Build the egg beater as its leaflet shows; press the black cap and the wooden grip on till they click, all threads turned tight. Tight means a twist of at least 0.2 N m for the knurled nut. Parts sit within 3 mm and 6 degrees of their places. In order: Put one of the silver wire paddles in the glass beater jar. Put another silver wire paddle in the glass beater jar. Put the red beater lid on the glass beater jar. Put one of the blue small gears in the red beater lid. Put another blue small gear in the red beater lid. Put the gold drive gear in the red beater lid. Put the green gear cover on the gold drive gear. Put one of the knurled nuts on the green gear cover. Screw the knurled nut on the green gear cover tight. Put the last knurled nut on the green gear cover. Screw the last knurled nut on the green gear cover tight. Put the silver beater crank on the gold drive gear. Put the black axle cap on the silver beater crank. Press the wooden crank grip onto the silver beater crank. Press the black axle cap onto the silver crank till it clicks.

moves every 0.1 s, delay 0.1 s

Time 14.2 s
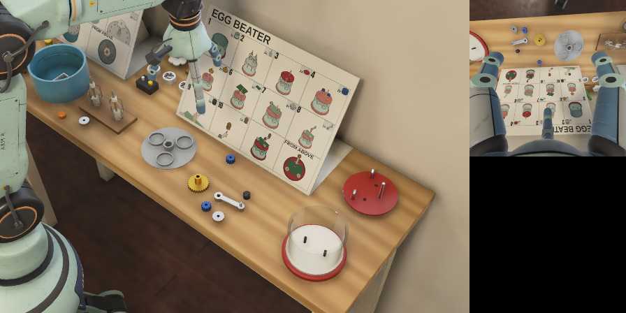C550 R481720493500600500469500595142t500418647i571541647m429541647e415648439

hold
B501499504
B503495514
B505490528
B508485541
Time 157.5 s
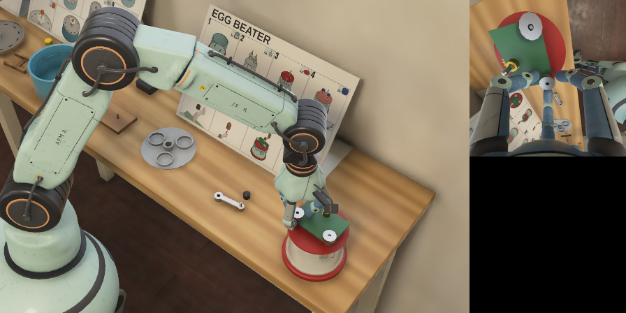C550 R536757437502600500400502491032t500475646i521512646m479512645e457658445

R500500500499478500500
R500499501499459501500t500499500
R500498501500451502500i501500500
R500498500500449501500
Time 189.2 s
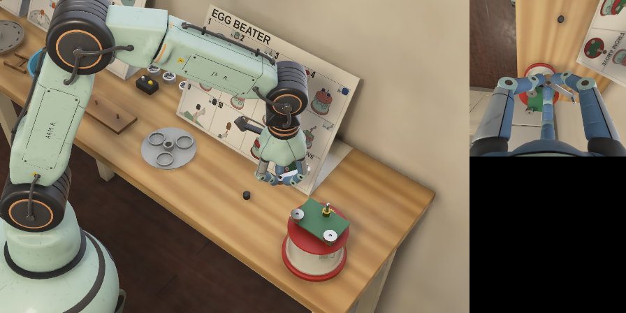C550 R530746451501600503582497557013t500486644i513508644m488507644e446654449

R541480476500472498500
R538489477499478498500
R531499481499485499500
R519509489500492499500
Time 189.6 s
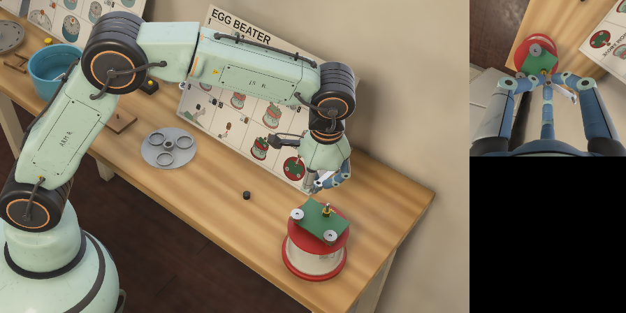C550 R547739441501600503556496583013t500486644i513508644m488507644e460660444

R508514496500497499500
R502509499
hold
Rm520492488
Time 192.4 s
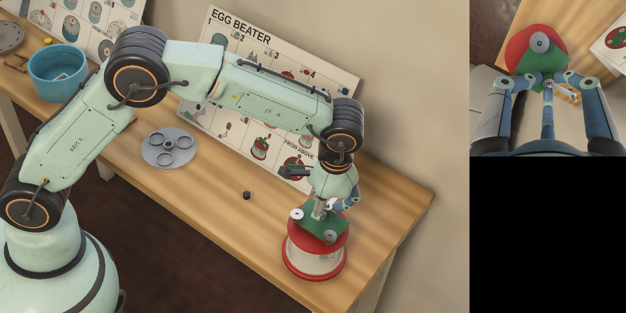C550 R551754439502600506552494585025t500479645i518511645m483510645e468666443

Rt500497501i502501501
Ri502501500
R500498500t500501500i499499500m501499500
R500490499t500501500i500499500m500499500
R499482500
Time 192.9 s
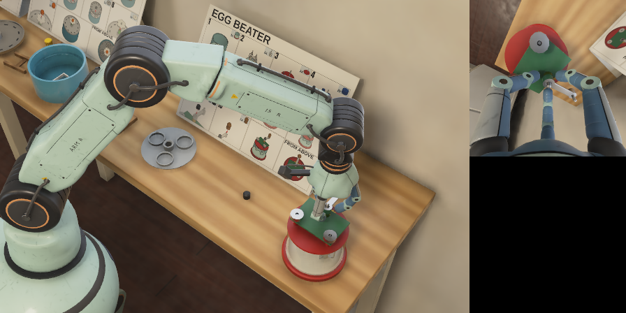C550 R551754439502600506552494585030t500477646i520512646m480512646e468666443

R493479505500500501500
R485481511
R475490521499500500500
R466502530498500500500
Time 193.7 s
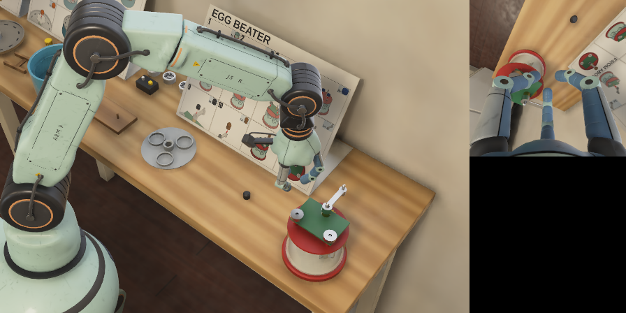C550 R532750455501600503553497585029t500478646i520511646m480511646e451656449

R467531531499501501500
R470533528499500500500
R474537523
R480538518499500501500
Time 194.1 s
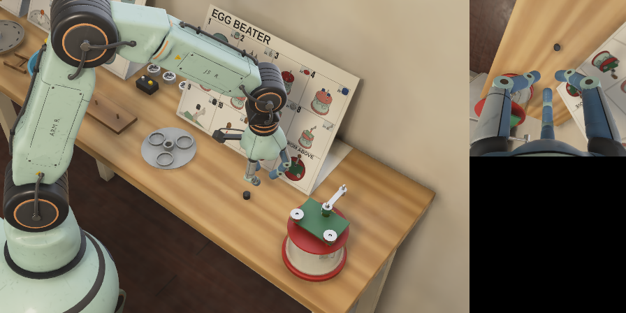C550 R518764468501600501553499585029t500478646i520511646m480511646e446654454

R488531511
R495521505i500501500
R498511501
hold
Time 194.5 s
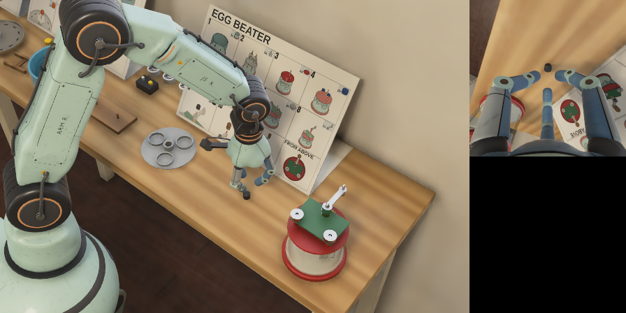C550 R512778473500600499553500585029t500478646i520511646m480511646e450657457

R500500500
hold
hold
R500505500
R500511500
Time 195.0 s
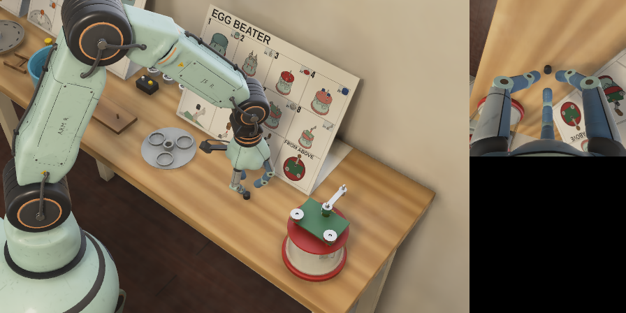C550 R512778473500600500553500585029t500478646i520512646m480511646e450657457

R501516500
R501518500
R500515500
R499512500t500505500i495497500m505498500
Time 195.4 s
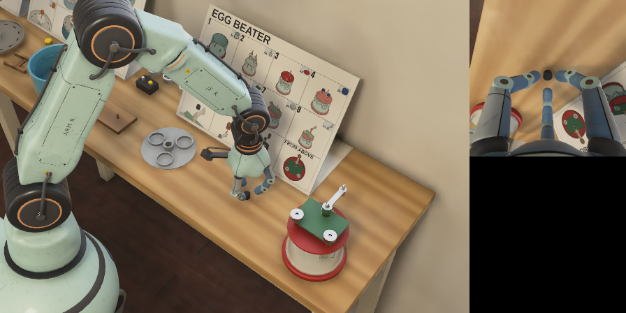C550 R512785473500600500553500585029t500478646i520512646m480511646e454659458

R499508500t500511500i490494500m510495500
R500505500t500503500i498499500m502500500
Rt500505498i493496497m507496497
Rt500501500i498499499m501499499
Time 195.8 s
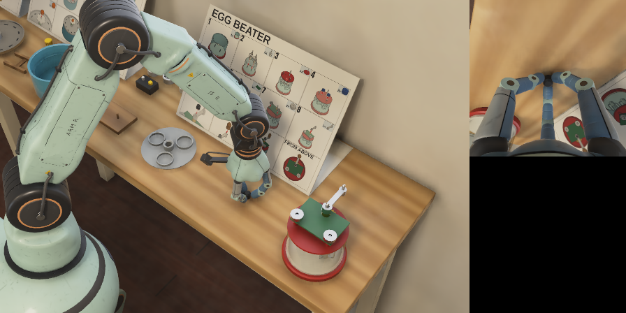C550 R512788473500600500553500585017t500484646i514508647m486508647e456661459

Rt500506498i492495497m508495497
Rt500510496i487493494m513493494
Rt500513494i484491491m516491491
hold
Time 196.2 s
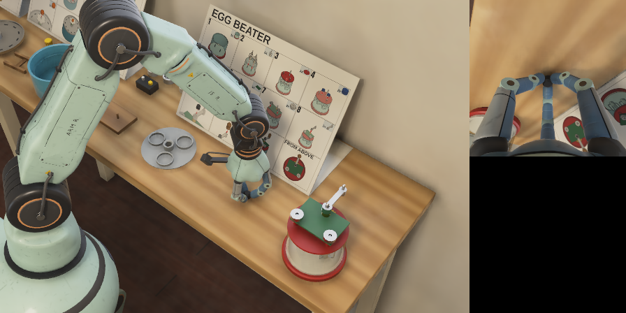C550 R512788473500600500553500585012t500486646i512507646m488507646e456661459

hold
R501491499
R502481498
R507471494500501500500
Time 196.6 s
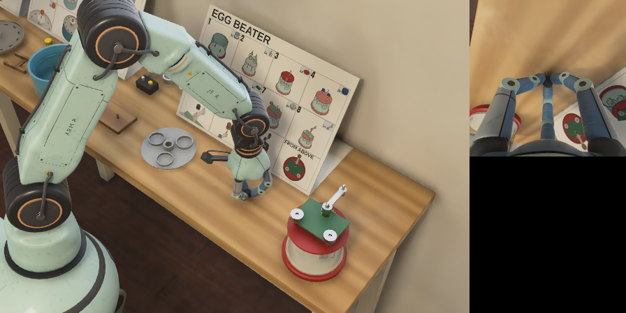C550 R512786473500600500553500585011t500487646i511507646m488507646e455660459

R513464489500502500500
R518460484500503501500
R522459481499503501500
R525460479499503501500
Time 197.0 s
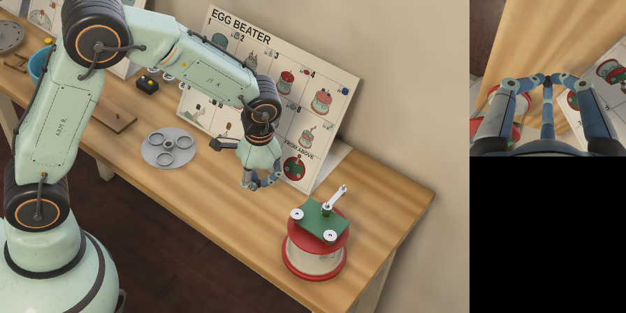C550 R518769468500600500556500583011t500487646i511507646m488507646e450657455

R526462478499503501500
R527464476499503501500
R528466476499503501500
R530468475499503501500
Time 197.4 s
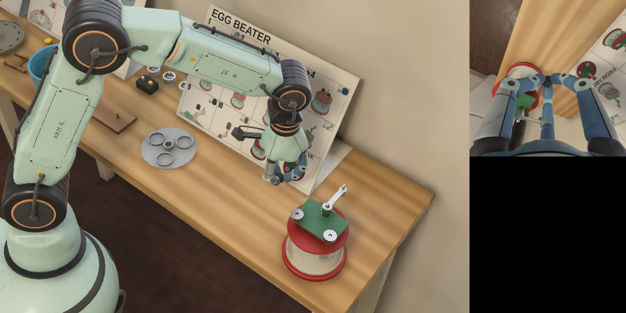C550 R531751456498600499560502580011t500487646i511507646m488507646e452657450

R531469474499503501500
R532473473499502501500
R532478472499502501500
R527489476499502500500
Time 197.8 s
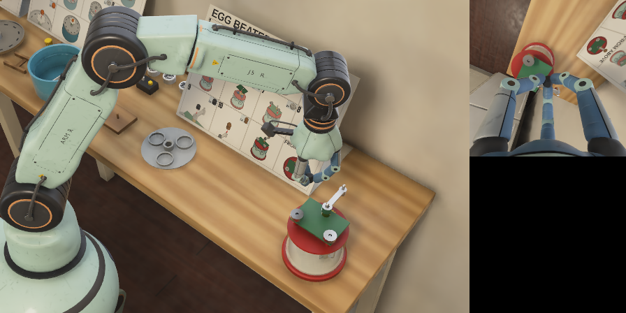C550 R544739446497600498563503578011t500487646i511507646m488507646e459660447

R521500482499501500500
R513509490499501500500
R505514496
R501510499
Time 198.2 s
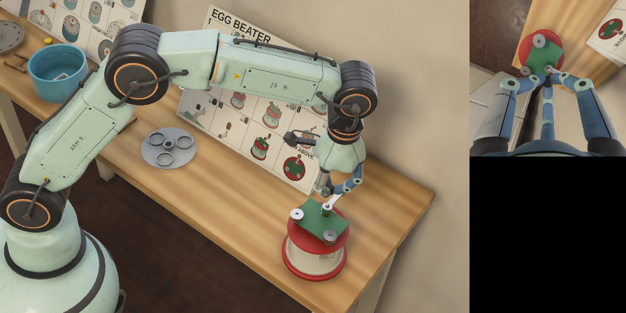C550 R551740440496600497564505577011t500487646i511507646m488507646e468666444

hold
hold
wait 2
R500506500499500500500
R500513500498500501500
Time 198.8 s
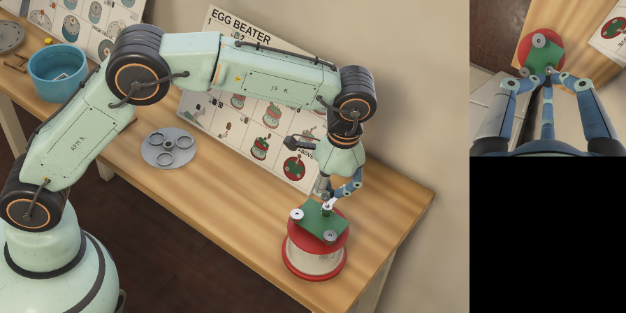C550 R551742439496600497564505576011t500487646i511507646m488507646e468666444

R500516501498500502500
R500515501
R500513500499500501500
R499511500
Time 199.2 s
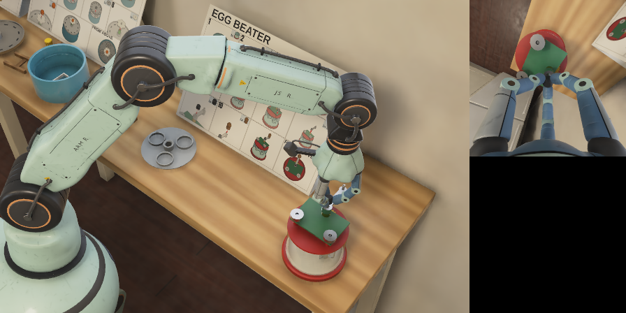C550 R551748440495600495564507576011t500487646i511507646m488507646e470668445

R500506500
hold
hold
R500503500t500515492i482490489m518489489
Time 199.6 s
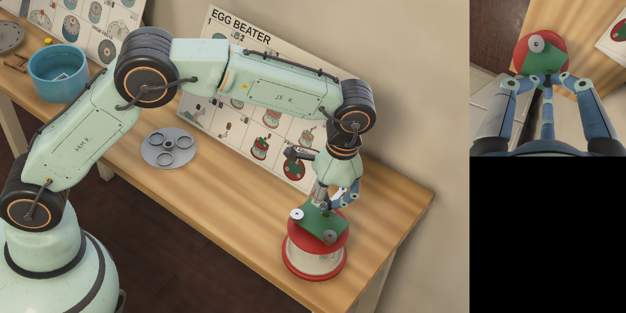C550 R551751440494600494564508576011t500487646i511507646m488507646e471669445

R500507500t500523485i472484478m528483478
R500509500t500527481i468482472m532481472
R500511500i468482473m533481472
R500510500t500528481i467482472m535480470
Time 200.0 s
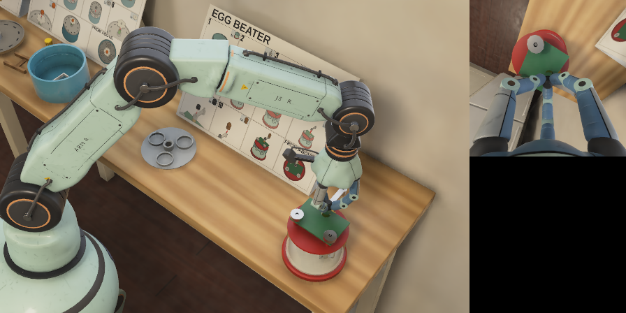C550 R551752440494600494564508576009t500488645i510506644m488506645e471669445

Rt500528481i466481470m535480469
Rm535480468
hold
Rt500522486i473485479m529484478
R501504499t500508496i490494494m511494494
R501500499t500499500i501500500m499500500
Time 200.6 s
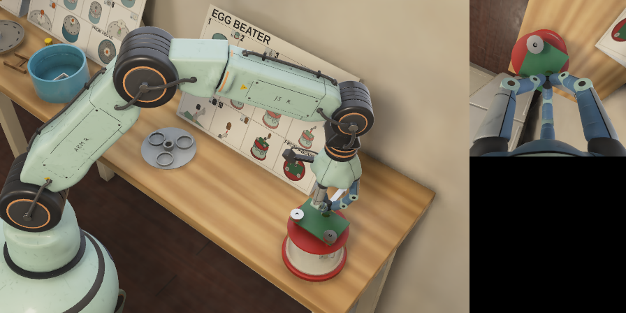C550 R551752440495600494564508576009t500488645i510505644m488506645e471669445

R500500500t500497500i502502500m497501500
Rt500496500i503502500m496502500
Rt500493501i506504501m494504501
Rt500493501i507505501m494504501
